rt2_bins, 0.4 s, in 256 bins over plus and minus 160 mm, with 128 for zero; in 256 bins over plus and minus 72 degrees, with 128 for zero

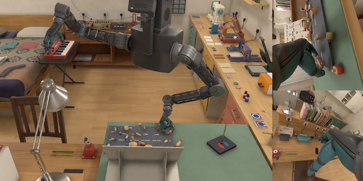R 478 -434 609, 0 0 -100, 100 0 0, 96, tips 15 -12 123, 21 106 124, 4 106 125, -13 107 122. L 195 240 26, 31 73 -61, -93 37 -2, 38, tips 15 -11 124, 15 -84 125, 6 -43 74, -10 -40 66. Base. Camera 1475 755 1186, -73 -45 -52, -52 85 0

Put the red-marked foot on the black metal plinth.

0 128 128 128 128 128 128 0 128 128 128 128 128 128 128 128 128 128 128 128 128 129 122 128 128 128 154 128 128 128 128 128 128 128 128 128 128 128 128 128 128 128
